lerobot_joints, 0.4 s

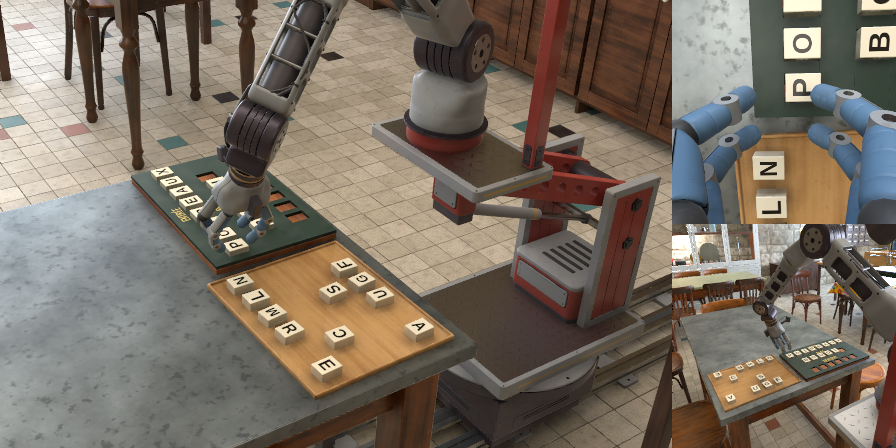R joints -20 43 95 -25 52 -142, 854 114 73, 0 -36 -93, -100 0 -1, 42, tips 18 -29 147, 18 29 147, -18 29 146, -18 -29 146. Torso joints 388. Base. Camera 1491 1342 936, -49 -70 -52, -83 55 4
{"j1.pos": -19.9, "j2.pos": 43.0, "j3.pos": 95.2, "j4.pos": -25.4, "j5.pos": 51.9, "j6.pos": -142.2, "grip.pos": 33, "thumb_x.pos": 18.4, "thumb_y.pos": -29.1, "thumb_z.pos": 146.7, "index_x.pos": 18.4, "index_y.pos": 29.0, "index_z.pos": 146.6, "middle_x.pos": -18.4, "middle_y.pos": 28.6, "middle_z.pos": 146.1, "ring_x.pos": -18.4, "ring_y.pos": -28.7, "ring_z.pos": 146.4, "t1.pos": 388.5, "forward.pos": 0.0, "left.pos": 0.0, "turn_left.pos": 0.0}

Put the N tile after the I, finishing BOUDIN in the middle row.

{"j1.pos": -23.5, "j2.pos": 48.4, "j3.pos": 87.1, "j4.pos": -22.8, "j5.pos": 54.8, "j6.pos": -141.4, "grip.pos": 33, "thumb_x.pos": 18.4, "thumb_y.pos": -29.1, "thumb_z.pos": 146.7, "index_x.pos": 18.4, "index_y.pos": 29.1, "index_z.pos": 146.6, "middle_x.pos": -18.4, "middle_y.pos": 28.3, "middle_z.pos": 146.2, "ring_x.pos": -18.4, "ring_y.pos": -28.3, "ring_z.pos": 146.4, "t1.pos": 388.5, "forward.pos": -0.1, "left.pos": 0.0, "turn_left.pos": 0.0}
